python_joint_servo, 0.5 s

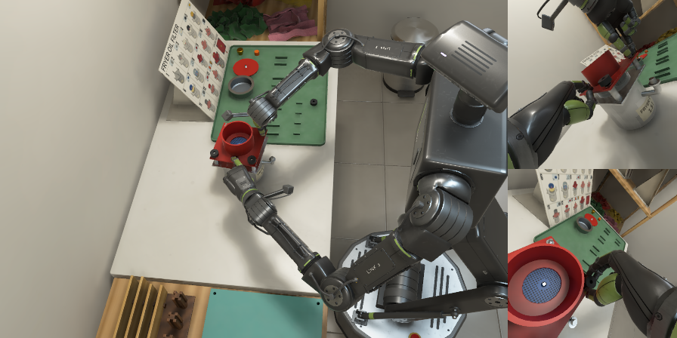R joints 84 16 -96 74 59 -105 130, 560 -144 923, -1 1 -100, 30 -95 -1, 19, tips 13 29 124, 24 64 125, 6 64 125, -9 40 61, -21 40 55. L joints 32 23 -41 85 59 -26 -23, 591 30 875, 41 -40 -82, -59 56 -58, 0, tips 33 -78 95, 29 -110 121, 5 -40 64, -10 -38 58, -22 -37 55. Torso joints 446. Base. Camera 199 757 2087, 24 -52 -82, -95 -29 -9
right.servo_j([1.465, 0.282, -1.683, 1.300, 1.035, -1.836, 2.268])
right.gripper.move(0.019)
right.move_thumb(0.013, 0.029, 0.124)
right.move_index(0.024, 0.064, 0.125)
right.move_middle(0.006, 0.064, 0.125)
right.move_ring(-0.009, 0.040, 0.061)
right.move_little(-0.021, 0.040, 0.055)
left.servo_j([0.552, 0.406, -0.707, 1.478, 1.028, -0.448, -0.398])
left.gripper.move(0.000)
left.move_thumb(0.033, -0.078, 0.095)
left.move_index(0.029, -0.110, 0.121)
left.move_middle(0.005, -0.040, 0.064)
left.move_ring(-0.010, -0.038, 0.058)
left.move_little(-0.022, -0.037, 0.055)
torso.move(0.446)
base.move(0.000, 0.000, 0.000)

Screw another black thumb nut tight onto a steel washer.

right.servo_j([1.456, 0.242, -1.667, 1.223, 1.059, -1.886, 2.340])
right.gripper.move(0.026)
right.move_thumb(0.014, 0.026, 0.124)
right.move_index(0.024, 0.068, 0.125)
right.move_middle(0.006, 0.067, 0.125)
right.move_ring(-0.009, 0.040, 0.063)
right.move_little(-0.021, 0.039, 0.057)
left.servo_j([0.552, 0.405, -0.710, 1.472, 1.021, -0.455, -0.396])
left.move_index(0.028, -0.103, 0.124)
left.move_little(-0.022, -0.038, 0.055)
